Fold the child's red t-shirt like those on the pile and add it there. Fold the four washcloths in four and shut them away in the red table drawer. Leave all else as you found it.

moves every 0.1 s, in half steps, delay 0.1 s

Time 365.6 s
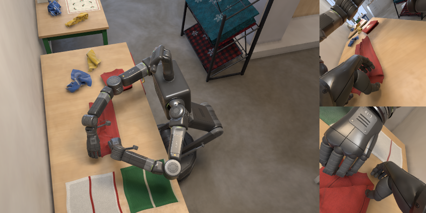C552 R424893468498599512522512403048t515515624i521578625m504579626r487579622l472581609e446841557 L455893472497599513526513404046t515483624i521423625m504423626r487422621l472420609e533853421

L499510503
R502502503
hold
hold
hold
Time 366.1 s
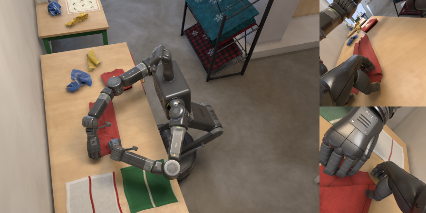C552 R424895468497599512522512403048t515515624i521578625m504579626r487579622l472581609e446842557 L454895472497599512526512404046t515484624i521423625m504423626r487422621l472420609e532853421

hold
hold
L499496503
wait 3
R502498503 L501500502
R502502503 L501502502
R500504504 L502504503
R501508502 L502506503
R501508502 L501508502
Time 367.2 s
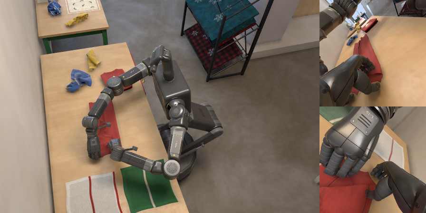C552 R424896468497599512522512403048t515515624i521578625m504579626r487579622l472581609e446843557 L454895472497599512526512404046t515484624i521423625m504423626r487422621l472420609e532854421

R504508502 L501508502
R502504503 L501506502
R502504503 L502504503
hold
L501504502
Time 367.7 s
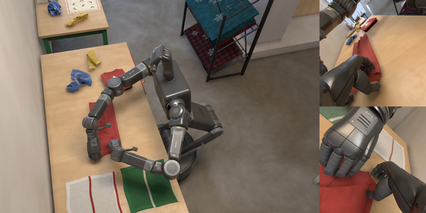C552 R424897467497599511522512403048t515515624i521578625m504578625r487579622l472581609e447844557 L454897472497599511526512404046t515484624i521423625m504423626r487422621l472420609e532854421

hold
Rm500501500
Lt500501501
R501504506500500500500t500503500i500499500m500499500r500495500l500495500 Lt500498500i500501500m500501499r500504500l500505500
R501504509497500499500t501509499i500496500m500498500r500494500l500494500 L500502504497500499500t500492499i500504499m500503499r500506500l500507500
R501502509496500498500t501518497i500491499m500495499 L500504507495500499500t501482497i500510499m500506499
R499502510496498498500t502529492i500484497m500491498r500497500l500497500 L499502510495500499500t502470492i499516497m500509498r500503500e493494500
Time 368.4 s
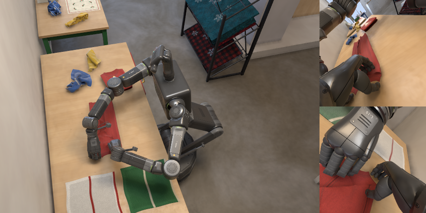C552 R424897468498600509522509403042t515520624i521577625m504577625r487574622l472576609e445845558 L454897472497599510527510404040t515480624i521425625m504424625r487427621l472425609e531854421

R499502510497500499500t502526492i499484497m500491498r500496500l500497500 L501500509t502473492i499515497m500509498r500503500l500503500
R501498509t501516495i500489498m500492499r500494500l500495500 L501496506500500500500i500512497m500509498r500506500l500506500
R503496505501500502500t500504500m500494500r500493500l500493500 L503498505503500501500t500496500i500506499m500506500r500507500l500507500
R501496506504500502500t499495504i500498501r500493500l500493500 Lt499504504i500502501r500507500l500507500
R501498506505500501500t499494503i500500501r500496500 L500498504504500502500t499507504i500501501m500501501r500505500l501505500
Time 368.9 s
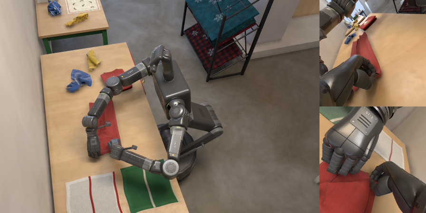C552 R424898469499600508522508403002t517546617i521561623m504566623r487567622l472570609e444845560 L454897473498600509527509404000t517453617i521440623m504436623r487433621l472431609e531853421

R500498507505500501500t499490504i500503502m500501501r500501500l501500500 L500498504505500501500t499508503i500500501m500501501r500505500l501505500
R500496507505500501500t499487504i500505502m500502502 L500498504505500501500t500506502i500499501r500503500l500502500
Rt499487504i500505502l500502500 L500498504505500501500t500507502i500497501m500499501r500499500l500499500
R500498504505500501500t500495502i500503501r500497500l500498500 L500498504505500501500t499510503i501496501m500499501r500496500l500496500
R500500504505500501500t500506499i500498500m500499500r500494500l500495500 L500498504505500501500t499508503i501495502
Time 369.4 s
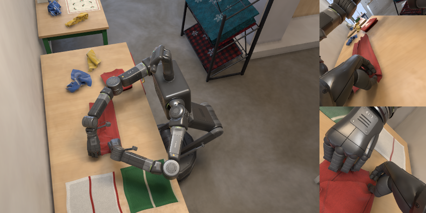C552 R424897470497599512522513403019t515530624i521563625m504566625r487566622l472567609e445844559 L454897474496599513527514405010t516464622i521439624m504437624r487439621l472436609e532854421

R500500504508500502500t502517495i500492498m500496499 L500498504506500503500t499505502i500497501m500499501r500502500l500502500
R501500506508500502500t503526490i500487495m500493497l500496500 L500500504508500502500t501491498i500505499m500503499r500505500l500505500
R501500506511500503500t504530485i499483493m500491496r500498500 L499502503508500502500t502477491i499514495m500507497r500505500l500505500
R502498503511500503500m500492497l500498500 L499502503511500503500t504466483i499520492m501510496l500503500
R501498506514500504500t503522488i499484494r500498500 L500498504514500504500m501508497r500502500l500502500
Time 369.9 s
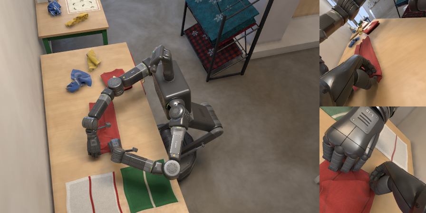C552 R423898471496598520522520405000t516546620i521559624m504558622r487560622l472561609e448842554 L453897475495598520526520406000t516456620i521443623m504441623r487441621l472439610e533855421

R502498508514500504500t504523487i500483494l500498500 L502498503515500505500t504478488i499515494m500506498
R502498508512500505500t504523487i500482493m501495499r500498500 L501498502512500505500t504478488i499516494r500502500l500502500
Rr500498500l500498500 Lt504477487i499517493m500505498r500502500l500502500
Rt503522489i498482494r500498500l500498500 Lt504479489i500517494r500503500l500503500
Rt502519490i498484494r500498500 Lt504481491i500516495m501505499
